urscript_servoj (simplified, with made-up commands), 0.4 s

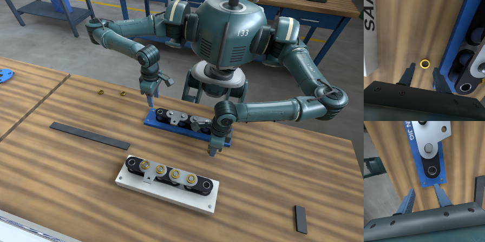R joints 86 64 -82 133 -88 94 -21, 327 -227 95, -1 1 -100, 100 -1 -1, 49. L joints 88 25 -96 98 -92 84 -16, 444 63 36, 0 0 -100, -100 -1 0, 45. Torso joints 374. Base. Camera 843 30 673, -60 -15 -78, -29 96 4
right: servoj([1.4929, 1.1215, -1.4280, 2.3282, -1.5382, 1.6433, -0.3598])
right: rq_move(142)
left: servoj([1.5339, 0.4424, -1.6673, 1.7128, -1.6144, 1.4624, -0.2858])
left: rq_move(150)
set_torso([0.374])
set_base([0.000, 0.000, 0.0000])

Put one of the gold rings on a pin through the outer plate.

right: servoj([1.4061, 1.5426, -1.4138, 2.2961, -1.5707, 1.5673, -0.8126])
right: rq_move(149)
left: servoj([1.5237, 0.4377, -1.6726, 1.7102, -1.6272, 1.4496, -0.2825])
